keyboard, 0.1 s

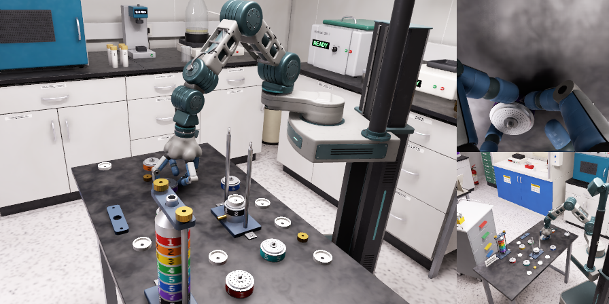R -126 562 986, -10 99 -5, 50 0 -87, 47, tips 0 -33 128, -1 0 149, 0 33 127, -73 0 158. Base. Camera 573, 2 42 91, 100 -4 0

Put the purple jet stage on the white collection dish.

> r2
